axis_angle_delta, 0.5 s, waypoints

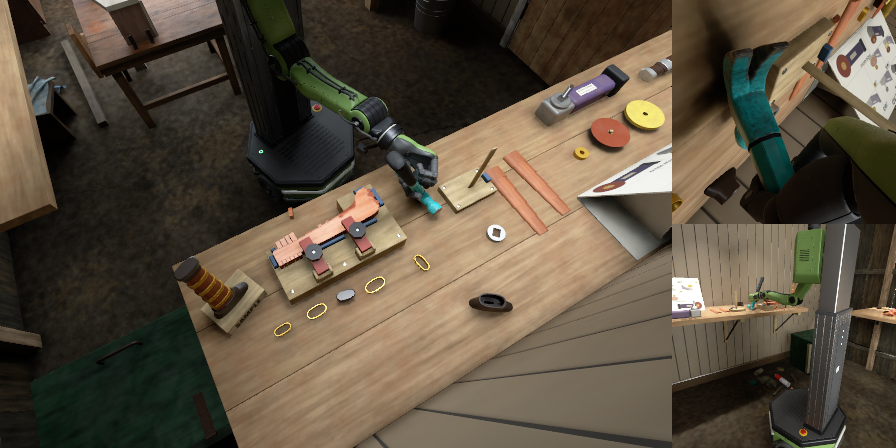R 752 -251 924, 77 -64 -9, 61 76 -23, 0, tips 44 51 106, 21 44 60, 5 41 64, -10 38 59. Base. Camera 896 -673 1623, -30 31 -90, 72 70 -1

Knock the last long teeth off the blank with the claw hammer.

position: 0.5 1.3 0.8; rotation: -0.83 0.49 0.28 11.2; thumb: -1.3 2.8 -1.8; index: 0.1 -1.0 0.1; middle: 0.0 0.0 0.0; ring: 0.0 0.0 0.0
